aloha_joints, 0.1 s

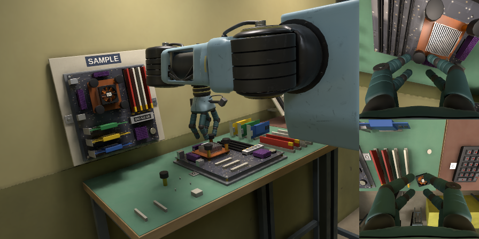R joints 100 82 -95 123 -87 93 -49, 385 -326 126, 0 0 -100, 0 -100 0, 16, tips 19 -16 131, 19 16 131, -19 16 131, -19 -17 131. L joints 91 6 -97 64 -86 84 164, 532 -7 73, 0 0 -100, -27 96 0, 29, tips 18 23 131, 19 -23 131, -19 -23 131, -19 22 131. Torso joints 684. Base. Camera -227 592 350, 82 -54 -22, -57 -82 -11
[1.588, 0.104, -1.694, 1.123, -1.505, 1.467, 2.859, 0.26, 0.018, 0.023, 0.131, 0.019, -0.023, 0.131, -0.019, -0.023, 0.131, -0.019, 0.022, 0.131, 1.742, 1.434, -1.666, 2.155, -1.513, 1.618, -0.851, 0.14, 0.019, -0.016, 0.131, 0.019, 0.016, 0.131, -0.019, 0.016, 0.131, -0.019, -0.017, 0.131, 0.684, 0.000, 0.000, 0.000]

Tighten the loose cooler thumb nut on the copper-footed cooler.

[1.588, 0.104, -1.694, 1.122, -1.503, 1.468, 2.888, 0.26, 0.018, 0.023, 0.130, 0.019, -0.023, 0.131, -0.019, -0.022, 0.131, -0.019, 0.023, 0.131, 1.742, 1.434, -1.666, 2.155, -1.513, 1.618, -0.852, 0.14, 0.018, -0.016, 0.131, 0.019, 0.017, 0.131, -0.019, 0.016, 0.131, -0.019, -0.016, 0.131, 0.684, 0.000, 0.000, 0.000]
